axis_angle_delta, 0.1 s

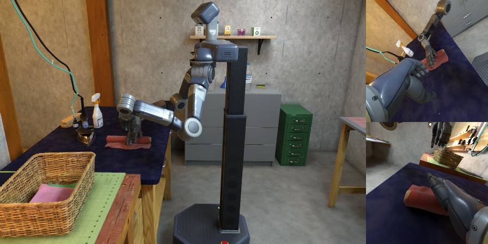R 427 83 850, -32 41 -85, 20 91 37, 29, tips 56 104 75, 27 141 100, 4 153 102, -18 145 97, -40 122 87. L 421 325 1023, 4 -17 -98, -20 96 -18, 60, tips 15 -9 124, 21 -84 125, 4 -84 125, -12 -84 122, -27 -87 109. Base. Camera 134 1609 1511, 3 -95 -32, -100 -3 0

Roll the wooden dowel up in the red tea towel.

right position: -0.1 0.9 -0.3; rotation: 0.34 0.94 0.02 1.4; gripper: 2.9; index: 0.0 0.2 -0.4; middle: 0.0 0.0 0.0; ring: 0.0 0.0 0.0; little: 0.0 0.2 -0.3
left position: 0.1 0.0 0.0; gripper: 6.0; thumb: 0.0 0.0 0.0; index: 0.0 0.0 0.0; middle: 0.0 0.0 0.0; ring: 0.0 0.0 0.0; little: 0.0 0.0 0.0
base: 0.0 0.0 0.0
